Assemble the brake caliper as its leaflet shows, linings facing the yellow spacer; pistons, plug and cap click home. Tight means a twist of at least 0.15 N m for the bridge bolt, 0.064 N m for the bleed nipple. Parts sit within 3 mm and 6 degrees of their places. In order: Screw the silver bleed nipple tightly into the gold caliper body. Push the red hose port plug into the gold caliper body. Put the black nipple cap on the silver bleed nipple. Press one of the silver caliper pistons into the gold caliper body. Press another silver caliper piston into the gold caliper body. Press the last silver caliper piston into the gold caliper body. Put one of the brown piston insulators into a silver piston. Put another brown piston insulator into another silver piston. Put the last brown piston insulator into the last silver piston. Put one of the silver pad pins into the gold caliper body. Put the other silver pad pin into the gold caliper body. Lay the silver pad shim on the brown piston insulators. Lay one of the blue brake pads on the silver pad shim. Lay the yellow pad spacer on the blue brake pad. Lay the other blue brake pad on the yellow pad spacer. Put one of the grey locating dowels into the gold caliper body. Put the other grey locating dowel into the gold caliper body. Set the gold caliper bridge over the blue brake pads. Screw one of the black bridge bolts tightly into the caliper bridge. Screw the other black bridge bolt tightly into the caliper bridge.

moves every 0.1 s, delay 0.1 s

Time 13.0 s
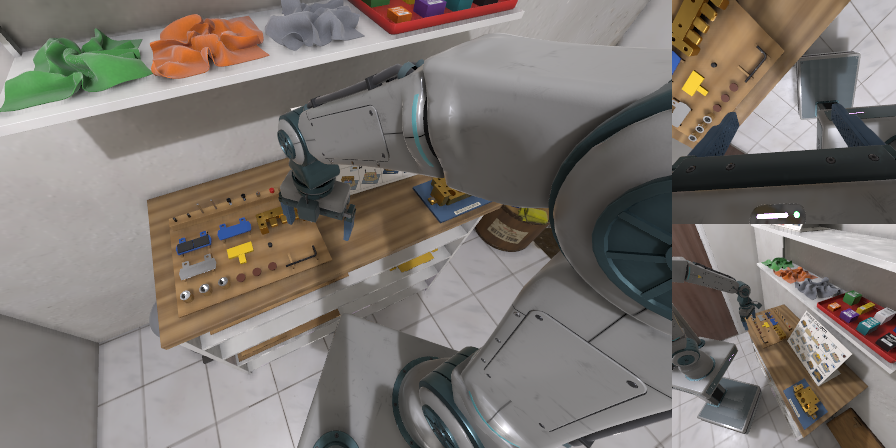C556 R494619324500600500595500469110e539518262 E519556

hold
B500500503
B500500512
B500500525
B500500539
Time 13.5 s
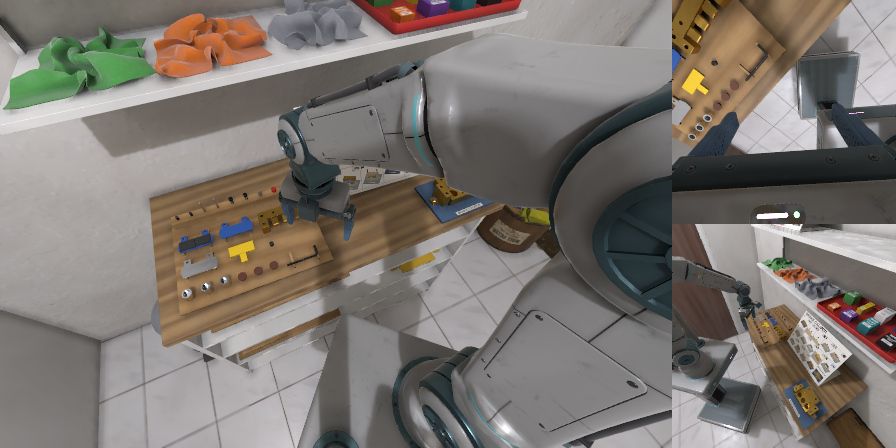C556 R494619324500600500595500469110e539518262 E519556

R499500499 B500500550
B500500559
B500500567
B500500574
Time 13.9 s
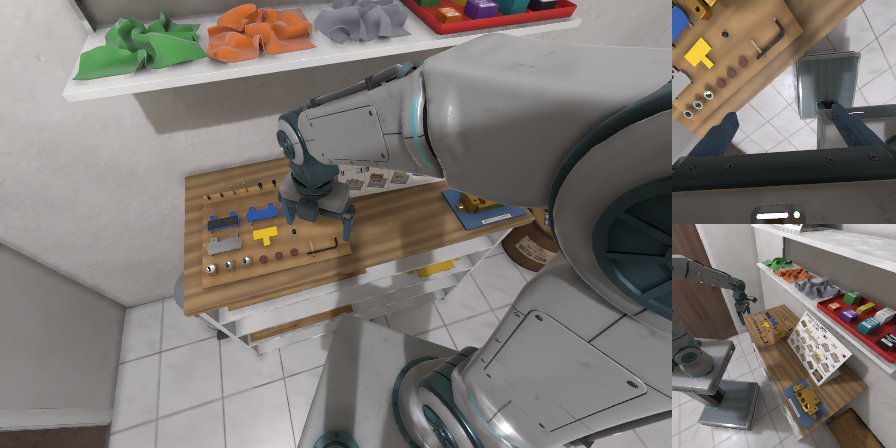C556 R494619324500600500595500469110e540518262 E519556

B500500579
B500500582
B500500583
B500500582
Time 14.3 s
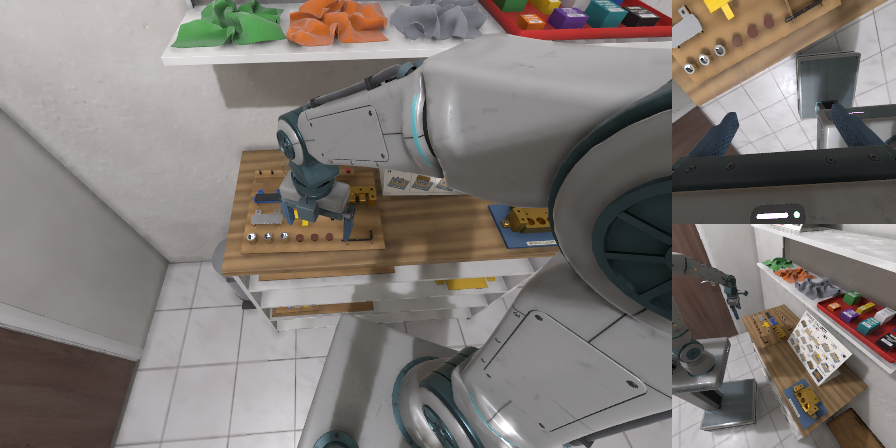C556 R494619324500600500595500469110e540518262 E519556

B500500579
B500500574
R500500500 B500500567
B500500559
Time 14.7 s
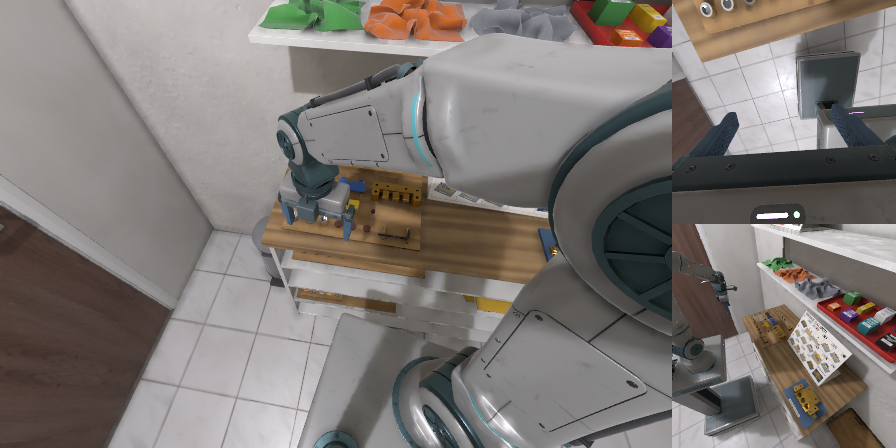C556 R494619324500600500595500469110e540518262 E519556

B500500548
B500500537
B500500524
R501500500 B500500512
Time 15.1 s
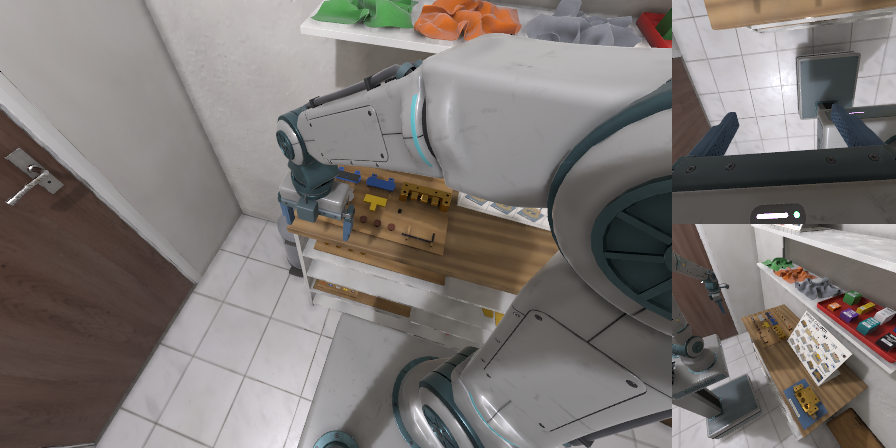C556 R494619324500600500595500469110e540518262 E519556

R502500501 B506500503
B518500500
R501500502 B535500499
B548500499
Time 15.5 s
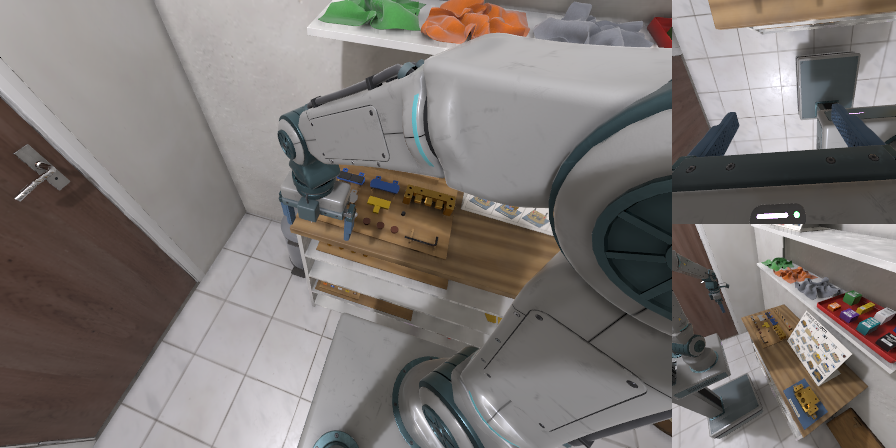C556 R494619325500600501595500469110e539518262 E519556

B556500499
B556500500
B551500500
B540500500
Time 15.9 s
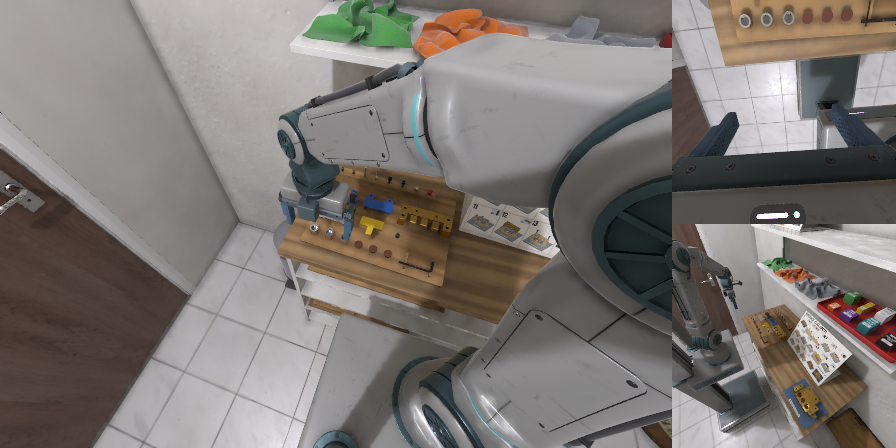C556 R494619324500600500595500469110e538518259 E519556

B525500500
hold
hold
hold
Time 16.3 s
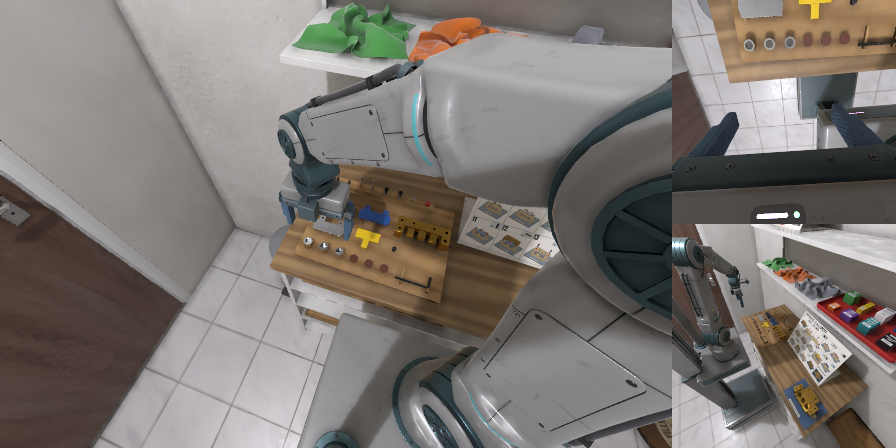C556 R494619324500600500595500469110e539518262 E519556

hold
hold
hold
hold
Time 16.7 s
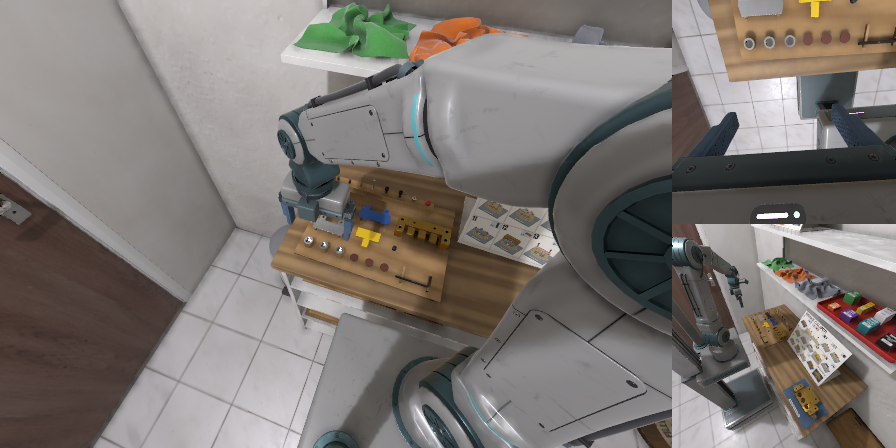C556 R494619324500600500595500469110e539518262 E519556

R500503500
R500509500e500509500
R500516500e500517499
R500522500e500522500
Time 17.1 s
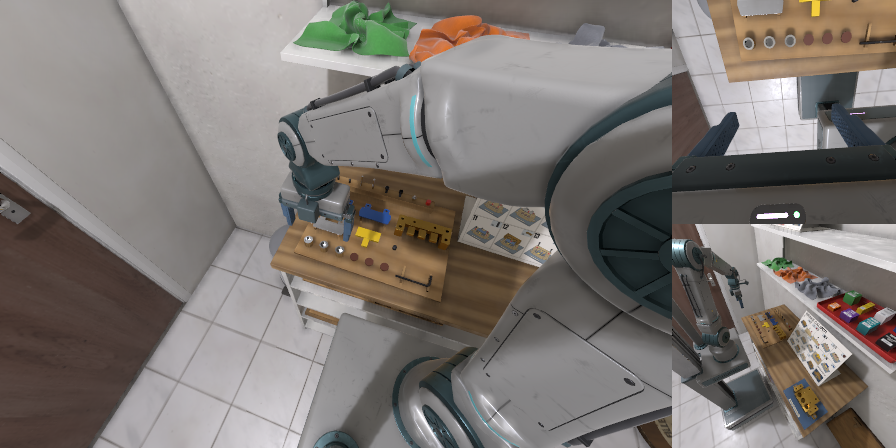C556 R494620324500600500595500469110e539516263 E519556

R500526500e499522502
R501526500e499522502
R500522500e500522500
R500521500e500522500
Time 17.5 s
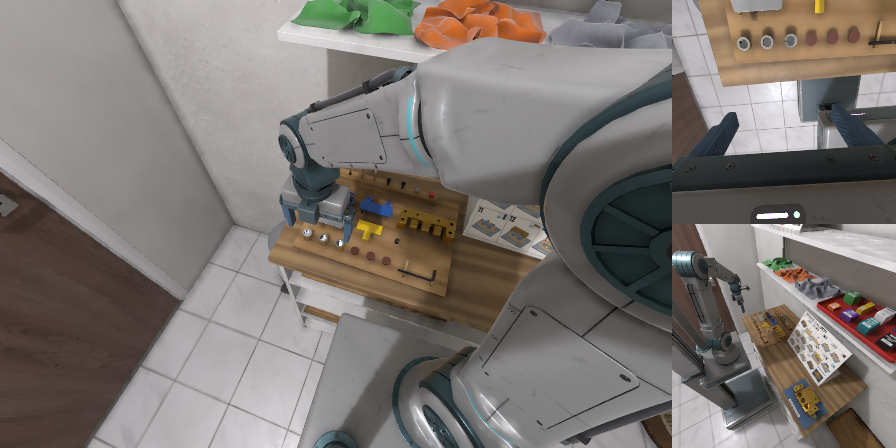C556 R494621324500600500595500469110e539517263 E519556

R500521500e500522500
R501521500e500522500
R500521500e500522499
R500522500e500522500
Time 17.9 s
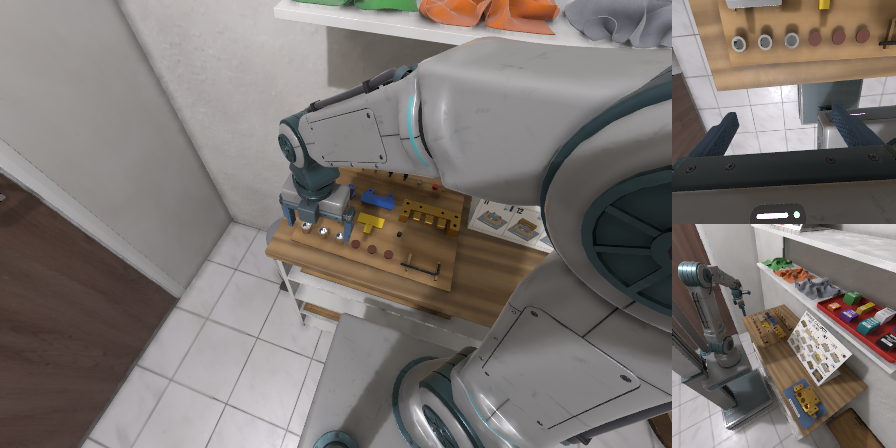C556 R494621324500600500595500469110e539518263 E519556

R500522500e500522500
R501520500e501522499
R500516499e502522497
R500509500e502514497
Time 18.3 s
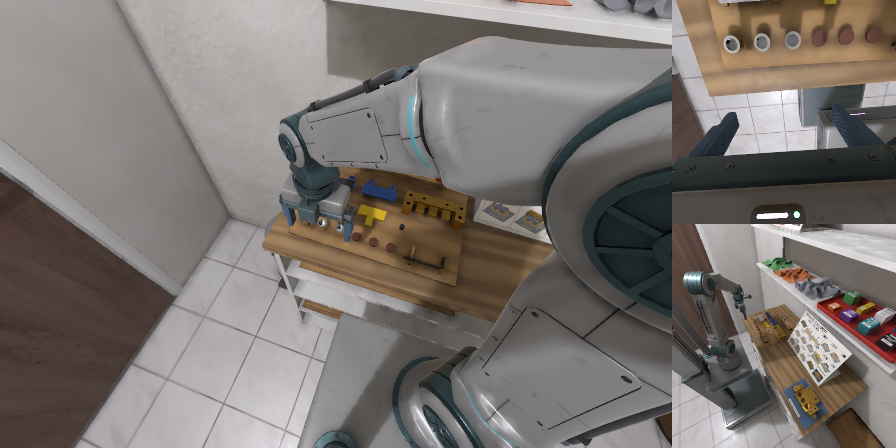C556 R494620324500600500595500469110e539516263 E519556

hold
hold
hold
hold
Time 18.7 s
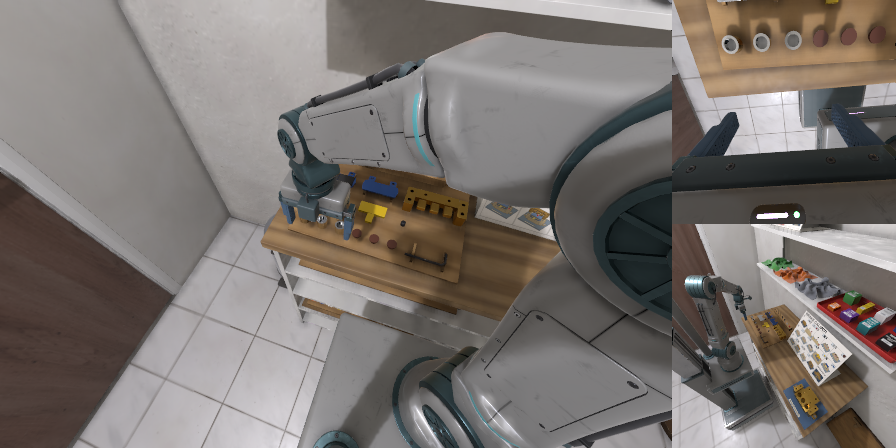C556 R494619324500600500595500469110e539518262 E519556

hold
E490498
R500500500 E465492
E432485
E403479
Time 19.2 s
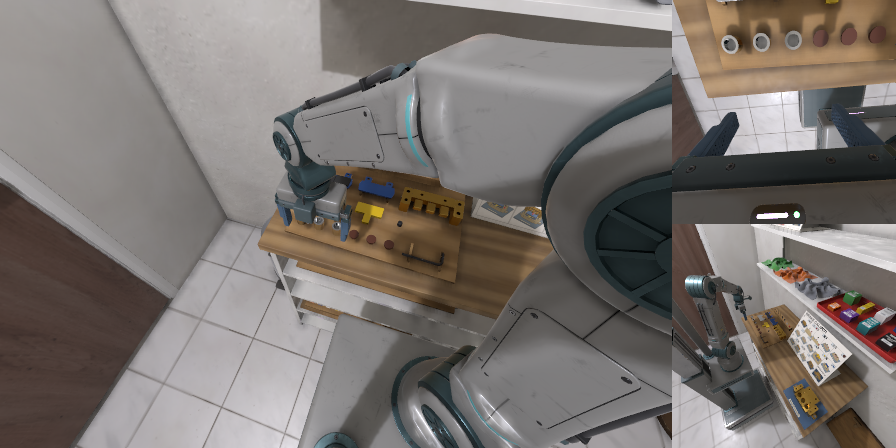C556 R490619324500600500596500472110e538518264 E517556

E390476
E398478
E426484
hold
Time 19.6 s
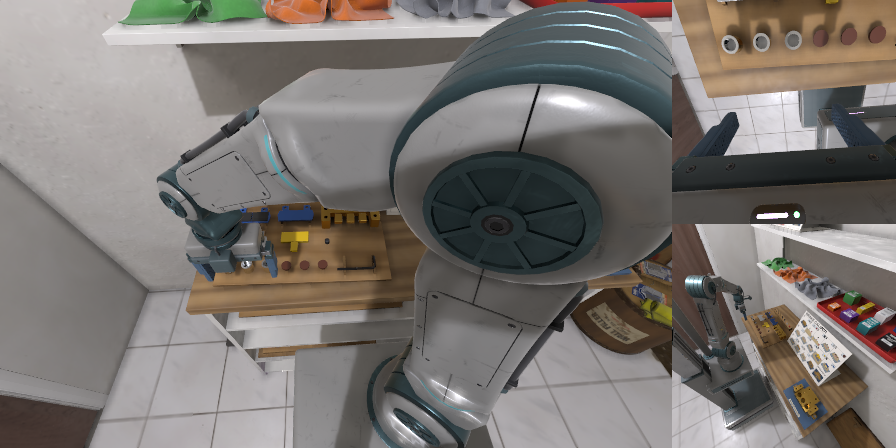C551 R453621310500600500599500513110e521520274 E493550

hold
hold
hold
hold
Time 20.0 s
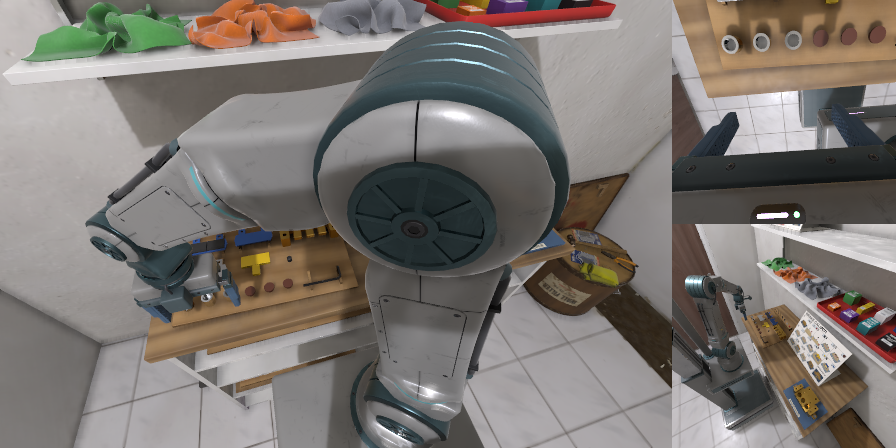C549 R442622302500600500596500527110e514520275 E485549

hold
R501499501500500500460
R503495509500499500460
R505491519500496500460
R508492533500490500460
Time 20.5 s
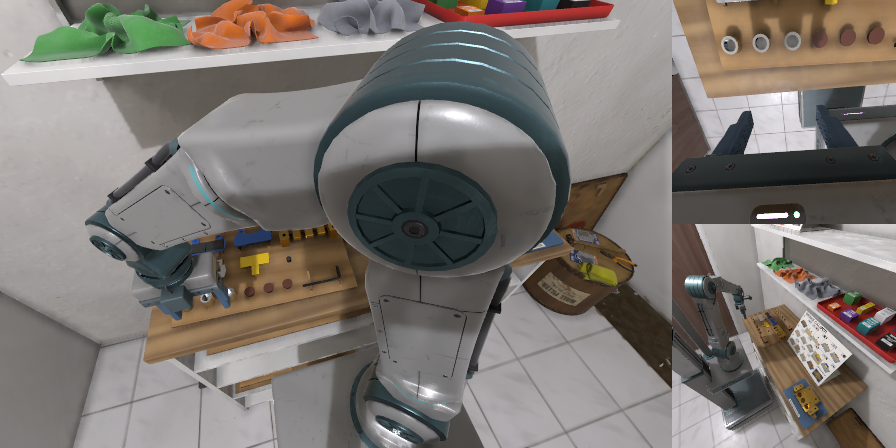C549 R442621303500600500596500527070e514520276 E485549

R510495544500485500479
R512501551500482500500
R513505553500481500500
R514508552500481500500
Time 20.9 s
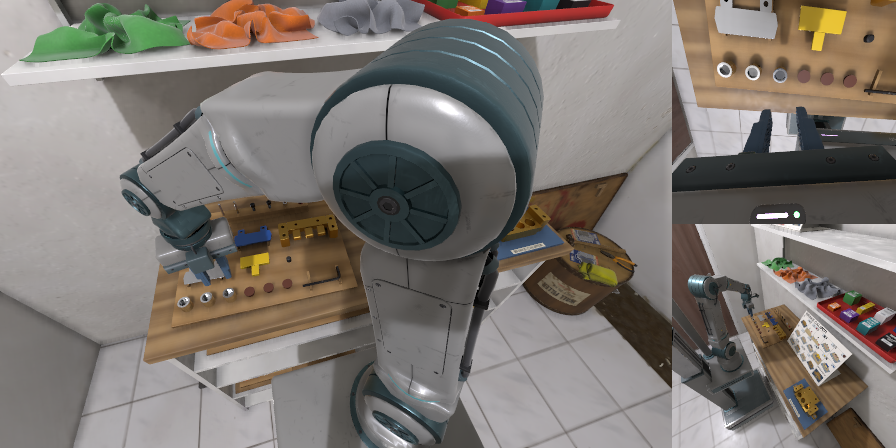C549 R446619319500600500589500545028e513521279 E485549

R513510552500481500500
R513512551501481500500
R513514551501481500500
R513514551501481500500
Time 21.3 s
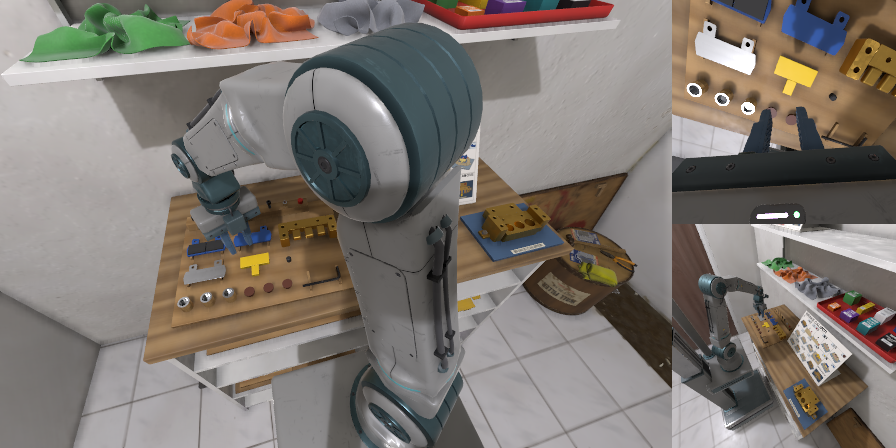C549 R452623341500600500574500567028e509523288 E485549

R512513551500481500500
R512512551500481500500
R513512551501481500500
R513511551501481501500
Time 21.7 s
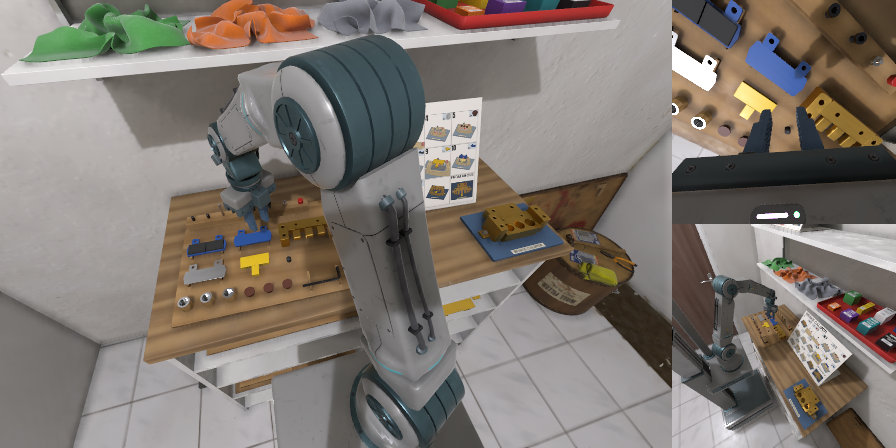C549 R457628362500600499553500585028e504528301 E485549

R513509551501482501500
R512507548500485500500
R511505542500488500500
R508504532501493500500
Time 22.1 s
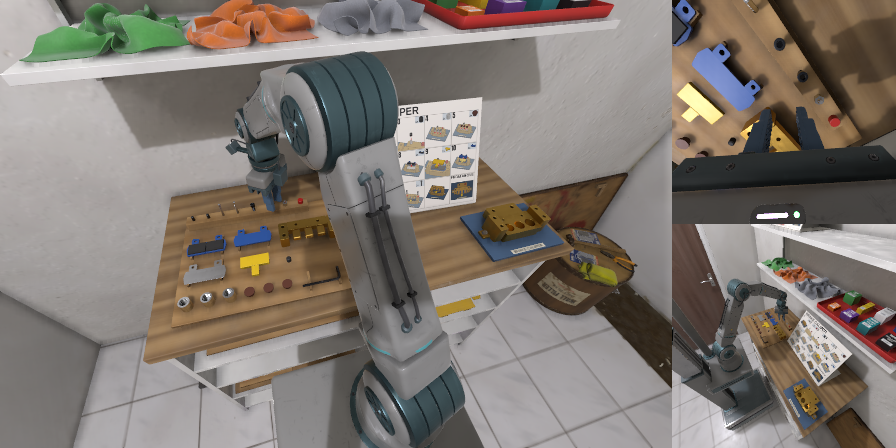C549 R462632382500600500530500595028e502535315 E485549

R506503522
R503502511
R501501504
hold
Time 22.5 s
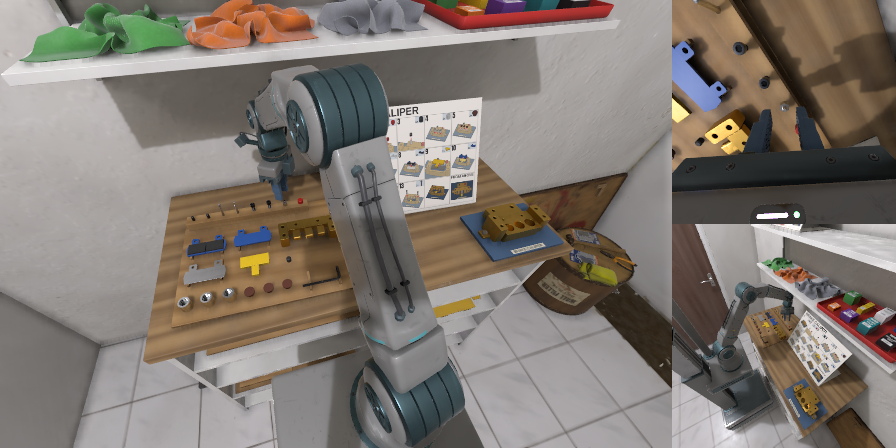C549 R465634392500600500524500597028e502539321 E485549

hold
R501507499500501500500
R502514498500503500500
R503519498
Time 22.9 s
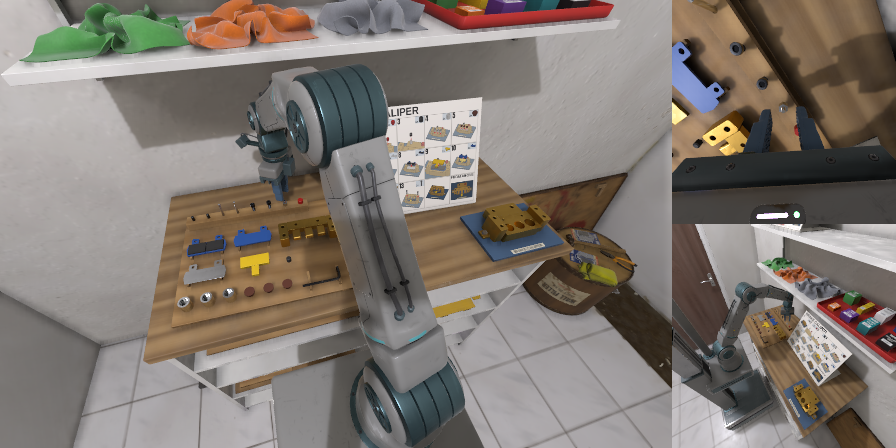C549 R465637392500600500526500597028e502540322 E485549

R502518499
R501514499
R500509500
hold
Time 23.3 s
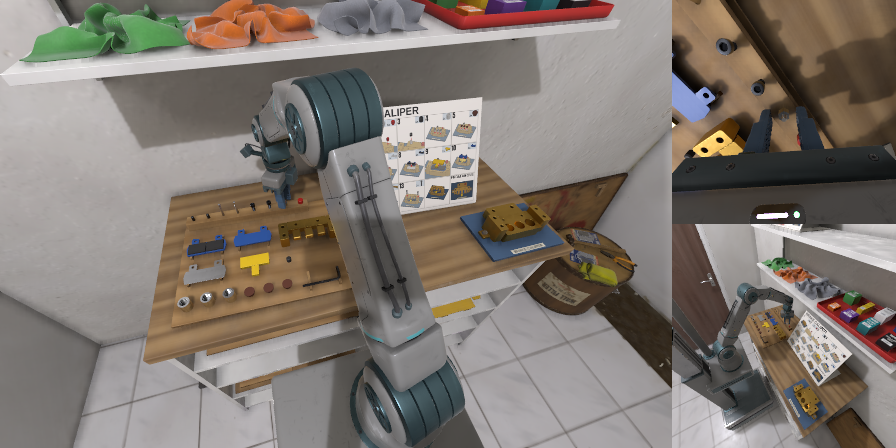C549 R466642392500600500527500596028e502541323 E485549

R500501500
R500500500500501500472
hold
R500500500500500500500
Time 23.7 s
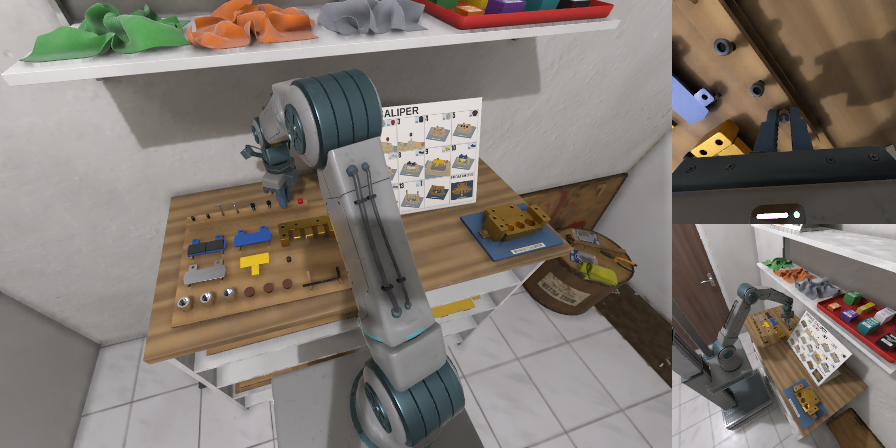C549 R466643392500600500527500596011e501542324 E485549

hold
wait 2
R500494500
R502489499
R513485491500499500500
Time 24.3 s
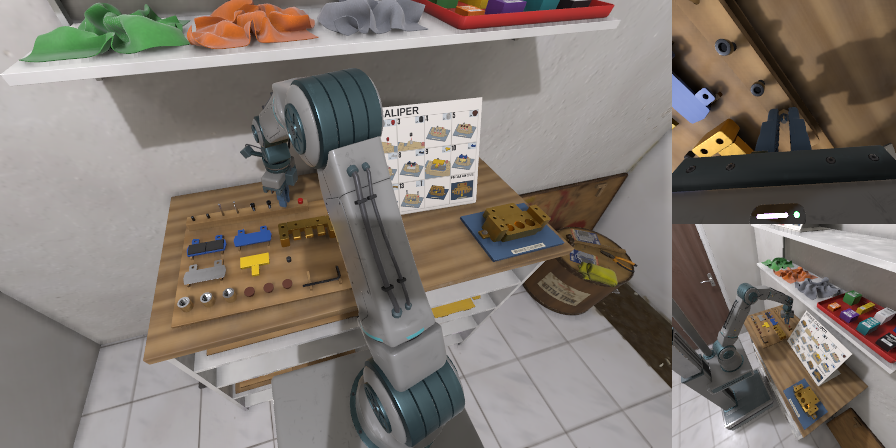C549 R466641392500600500527500596011e501541323 E485549

R527486483500497500500
R540488477500494500500
R548491475500492500500
R552495477499491500500
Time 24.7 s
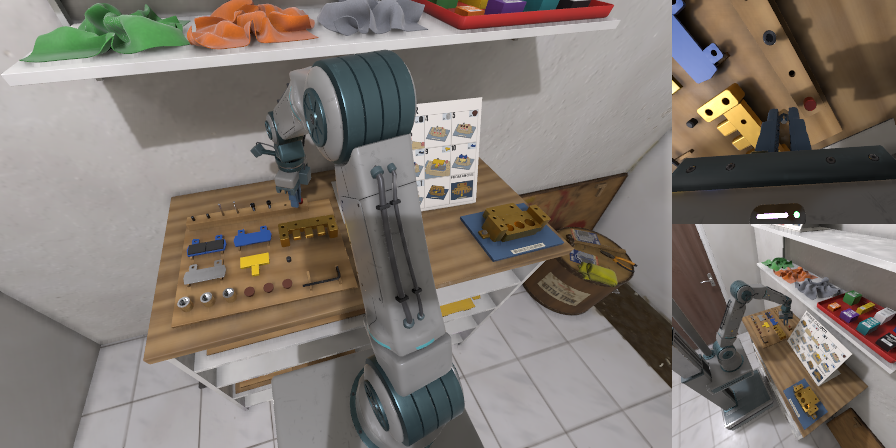C549 R478636385500600501521499598011e508535317 E485549

R555496480499490500500
R556498483499490499500
R556499486500490499500
R557500489500490500500
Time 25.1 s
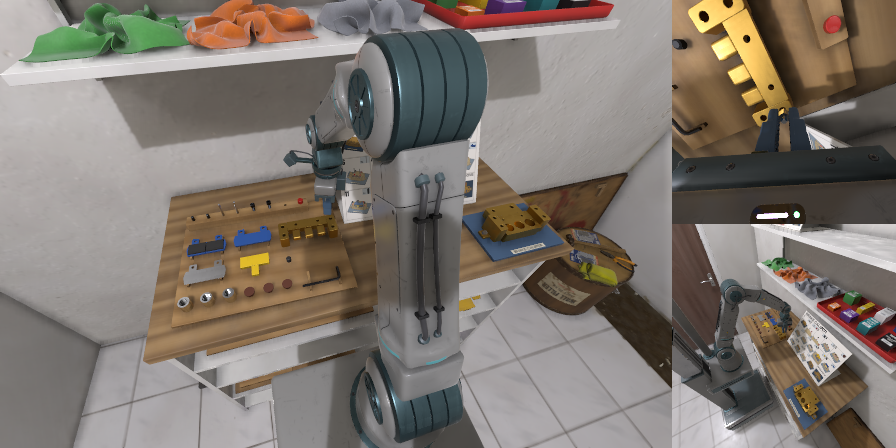C549 R500635377500600500507500600011e519528307 E485549

R558500492500490500500
R558499495500491500500
R558500496500491499500
R558500499500490499500
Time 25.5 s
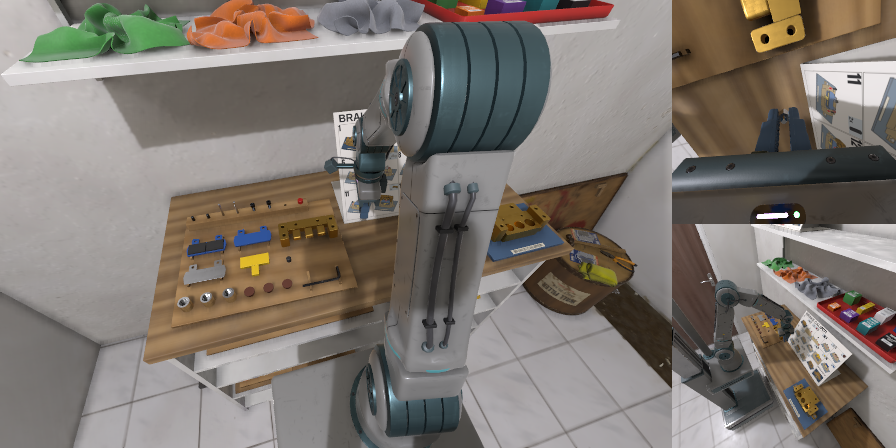C549 R527635373500600500492500600011e529525302 E485549

R558500501500490500500
R558500503500490500500
R558501504500490500500e514504509
R558501506500491500500
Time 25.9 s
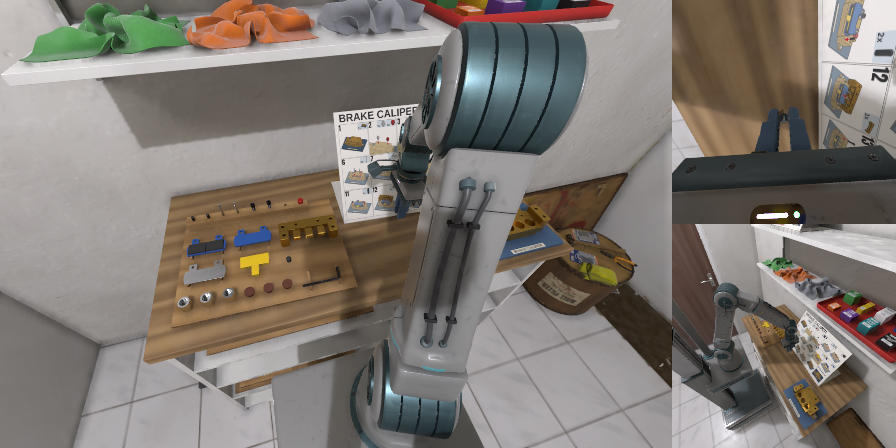C549 R548635374499600500479500598011e534525303 E485549

R558500507500493499500
R559500508500496499500
R558500509
R557500511
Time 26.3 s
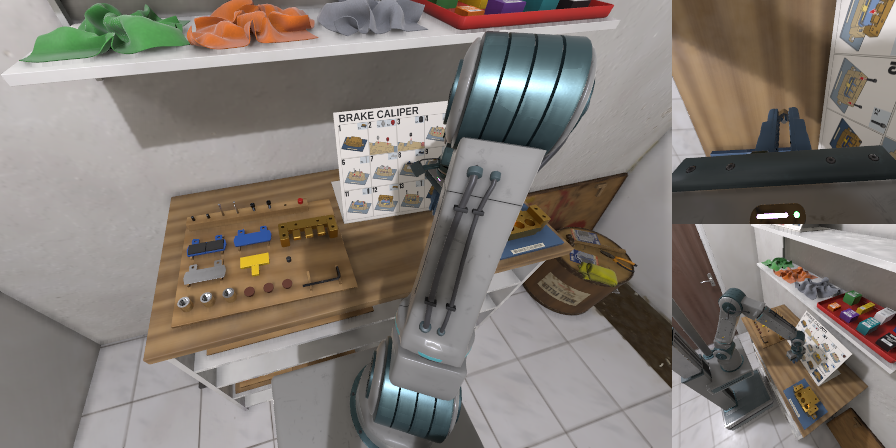C549 R575635377500600499471500596011e544530310 E485549

R557500512
R556501513
R556501513
R552501513
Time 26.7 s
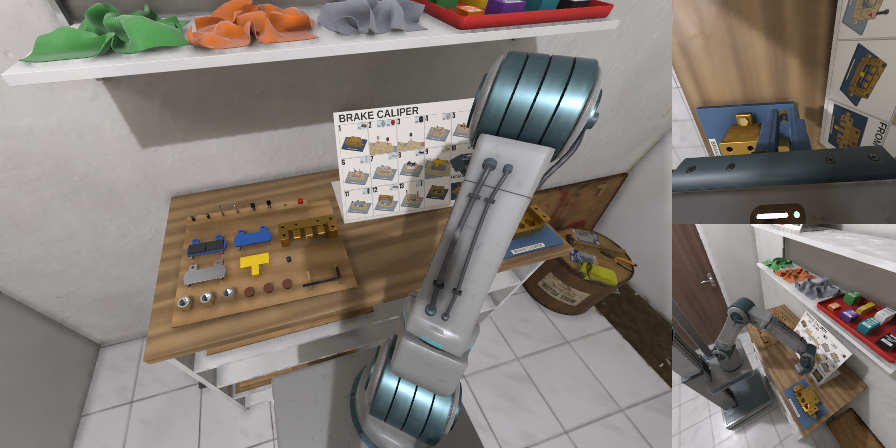C549 R596635381500600499471501596011e552534316 E485549

R547501512501500500500
R536502510
R526502507
R513501504
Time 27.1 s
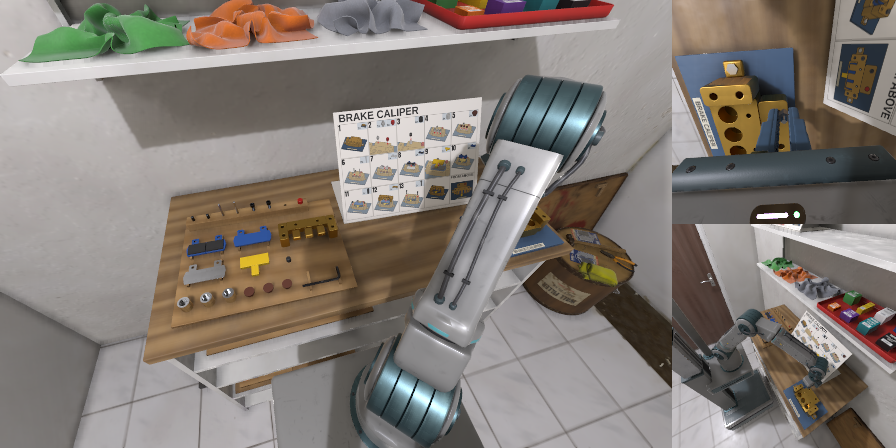C549 R614636386499600500471500596011e564544323 E485549

hold
hold
hold
hold
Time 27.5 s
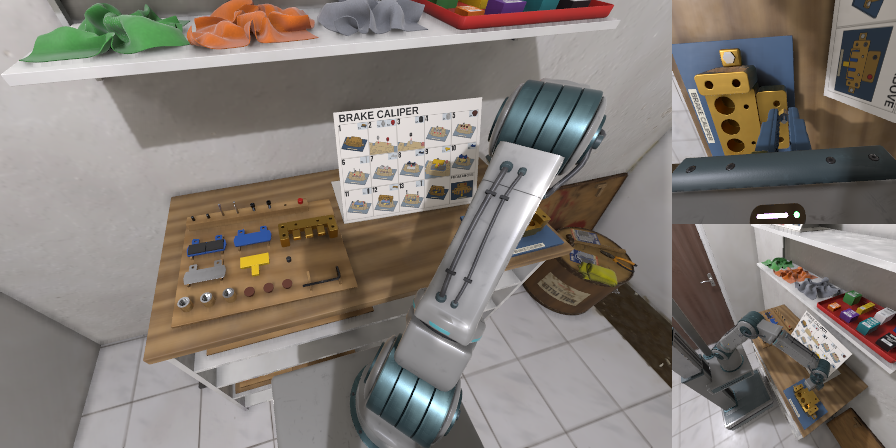C549 R616636386500600500471500596011e564544323 E485549

hold
R499500498
R499501496
R499502494500500499500
R499502494
